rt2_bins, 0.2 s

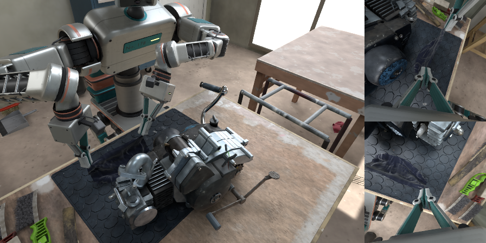R 568 -494 103, 1 0 -100, 57 -82 1, 1. L 573 -285 105, 13 -55 -83, -96 -27 3, 1. Camera 1092 -624 654, -54 55 -64, 69 72 3

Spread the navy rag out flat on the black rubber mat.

0 112 128 116 128 128 128 255 113 128 116 130 129 126 255
